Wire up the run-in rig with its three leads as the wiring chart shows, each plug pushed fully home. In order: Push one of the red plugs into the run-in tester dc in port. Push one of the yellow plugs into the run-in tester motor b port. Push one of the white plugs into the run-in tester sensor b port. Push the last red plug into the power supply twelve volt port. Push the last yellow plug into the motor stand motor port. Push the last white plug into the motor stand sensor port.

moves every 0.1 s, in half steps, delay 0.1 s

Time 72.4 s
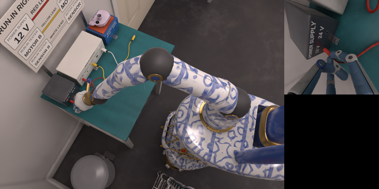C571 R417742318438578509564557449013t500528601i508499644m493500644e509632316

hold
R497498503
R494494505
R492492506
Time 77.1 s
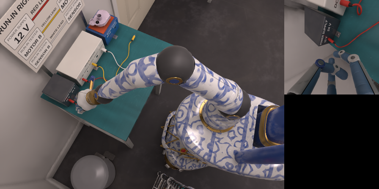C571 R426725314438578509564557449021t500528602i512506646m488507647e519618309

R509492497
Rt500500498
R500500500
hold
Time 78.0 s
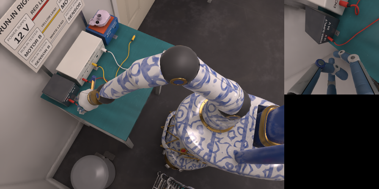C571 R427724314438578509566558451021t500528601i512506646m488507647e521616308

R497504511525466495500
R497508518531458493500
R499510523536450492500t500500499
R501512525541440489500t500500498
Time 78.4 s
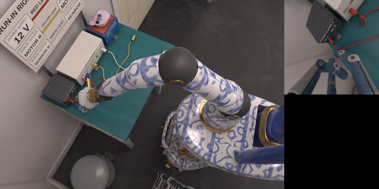C571 R427725317439579508576561479021t500528603i512506646m488507647e520617307

R503514532546434487500
R506516535550426486500e491510510
R511518539553420485500t500500501e492510512
R515520546556414481500
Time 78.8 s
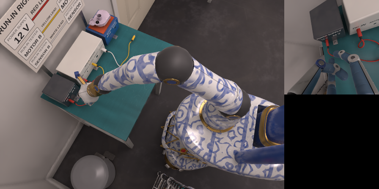C571 R427728323443582506578551537021t500528601i512506646m488507647e519619309

R519522554559410478500t500500502
R522522557559404476500e488514511
R529524563559400472500e487514509
R534522567558398467500e488514511
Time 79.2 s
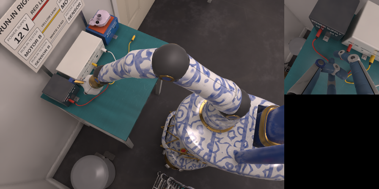C571 R431733334452588507536512592021t500528602i512506646m488507647e517621312

R542522575557394465500t500500498e490514512
R545520579554394460500e490516512
R548514582551394457500e490516512
R553510587547394454500e488516511
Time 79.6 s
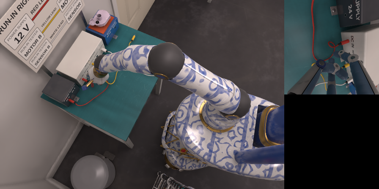C571 R440738349468594514458473587021t500528601i512506646m488507647e514625315

R555506588542398450500t500500501e488516511
R555502588537402446500e489516509
R557498588534406443500e489518509
R556492584528412442500t500500501e491516510
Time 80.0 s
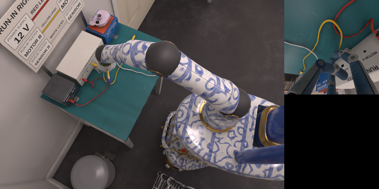C571 R452740369487595527404481521021t500528601i512506646m488507647e513628319

R555486581524418441500e491516508
R551482578520426441500e491514508
R547478571517434445500t500500499e492512506
R543478563514442448500t500500498e493512504
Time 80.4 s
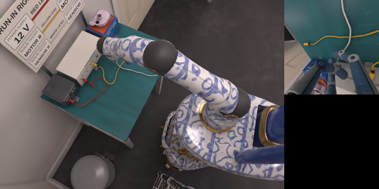C571 R465737387506591541411523461021t500528603i512506646m488507647e511630321

R539478558509448450500e494512505
R533478550507456456500e494510505
R528480540505466462500t500500501e495508503
R522482532505474470500e495508503
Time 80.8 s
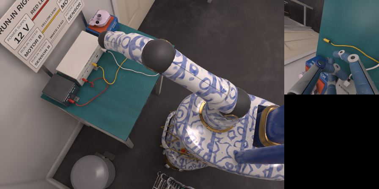C571 R474732400519583552447553434021t500528601i512506646m488507647e510632323

R516486524503480476500t500500502
R510492516503486484500
R504496507
R501498502501498498500
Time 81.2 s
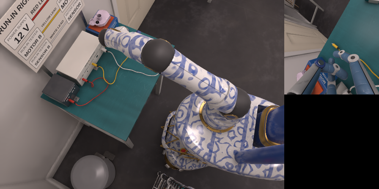C571 R478729406524578557468562429021t500528602i512506646m488507647e510633324

Rt500500498
hold
hold
R501510498
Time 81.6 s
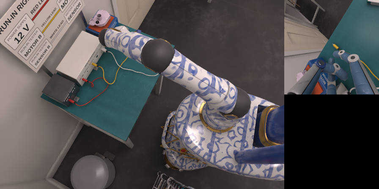C571 R478729406525578558470563428021t500528601i512506646m488507647e510633324

R501520498t500500501
R498534499
R499548502
R500556506t500500501
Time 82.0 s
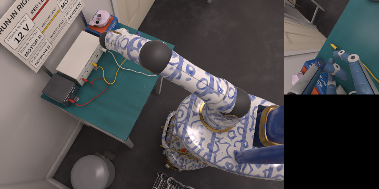C571 R478735406525578558470563429021t500528602i512506646m488507647e508636324

R505556512
R507548517
R510538522t500500499
R508526521t500500498
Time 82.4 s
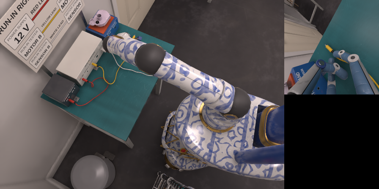C571 R479746409525578558469563429021t500528603i512506646m488507647e505644327

R507518517
R505514510
R503512503t500500501
R500508500
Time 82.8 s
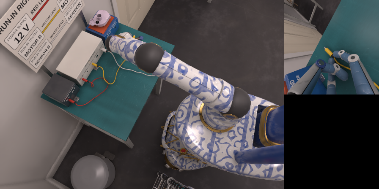C571 R480750412525578558469563429021t500528601i512506646m488506646e504647330

R502508501t500500502i500503501m500502501
R501506502i499505502m500505502
R501506502i499508503m500508503
Ri499511503m500510503
Rt500500499i499513503m499512503
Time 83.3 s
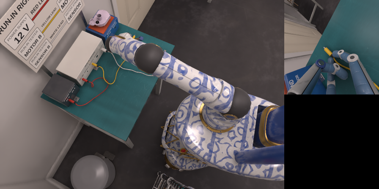C571 R480750411525578558469563429020t500528603i512504646m488505646e504648330

Rt500499498i490503498m509502498
Ri483494490m517494490
Rt500500499i483494490
Ri488497493m512497493
